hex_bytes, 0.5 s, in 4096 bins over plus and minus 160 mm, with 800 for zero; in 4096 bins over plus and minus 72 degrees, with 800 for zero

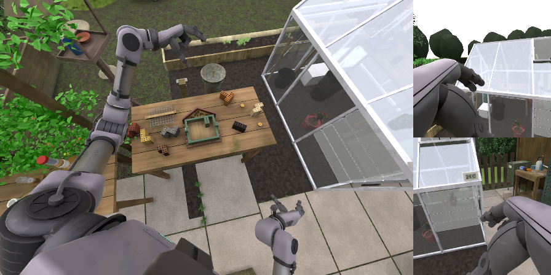R 384 733 -42, 28 74 62, 95 -13 -27, 96, tips 15 -12 123, 26 105 124, 5 106 125, -16 106 122, -40 102 103. L -46 379 506, 73 67 -11, -54 48 -69, 94, tips 15 8 124, 25 -101 125, 5 -101 125, -11 -40 66, -27 -37 60. Base. Head 29 69. Camera 954, 0 93 36, 100 0 0

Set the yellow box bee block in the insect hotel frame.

800800800800800800000800800800800800800800800800800800800800800800517CC785B75874F8886BD8037238027EE8DB8018008E1800800800800800800800800800800800800
